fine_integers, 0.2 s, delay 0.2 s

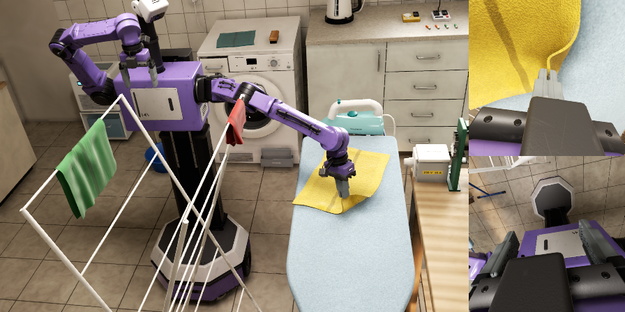R 283 30 1279, 0 0 -100, 0 -100 0, 94. L 458 743 934, 12 15 -98, 64 74 19, 3. Camera 1803 747 2028, -80 -22 -56, -18 98 -12
28334,3005,127931,-31403,12,-28,9400,45835,74342,93399,10678,28799,2847,285

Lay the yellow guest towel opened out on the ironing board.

28340,3029,127918,-31403,10,-27,9400,50717,77810,92524,10180,27166,6890,433
